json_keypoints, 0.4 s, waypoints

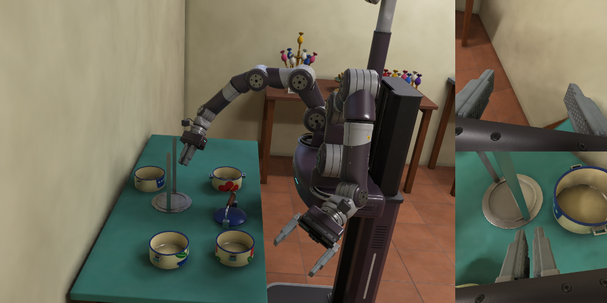R 569 -164 107, 33 61 -72, 88 -47 1, 12. L 211 568 253, 65 65 -39, 76 -55 34, 94. Base. Camera 366 1375 877, 2 -91 -42, -100 -4 5
{"right": {"points": [529.7, -237.3, 193.5, 555.3, -156.5, 107.1, 583.2, -171.4, 107.2]}, "left": {"points": [133.5, 489.4, 300.1, 254.6, 536.2, 272.1, 167.7, 599.0, 233.5]}, "base": [0.0, 0.0, 0.000]}

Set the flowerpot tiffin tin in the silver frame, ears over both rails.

{"right": {"points": [616.0, -222.6, 191.3, 613.2, -134.0, 104.6, 672.7, -154.3, 104.7]}, "left": {"points": [135.1, 489.3, 299.4, 256.2, 536.2, 271.4, 169.3, 599.0, 232.8]}}
